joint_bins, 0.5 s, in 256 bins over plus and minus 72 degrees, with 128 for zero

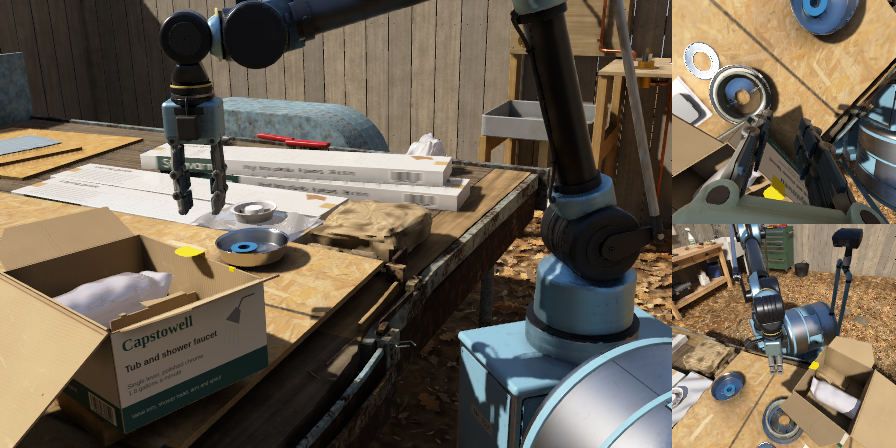R joints -83 17 104 -1 90 -78, 348 667 261, 1 0 -100, -33 -94 0, 40. Camera -749 749 594, 91 -25 -33, -28 -96 -2

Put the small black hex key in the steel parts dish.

112 136 122 128 129 110 68
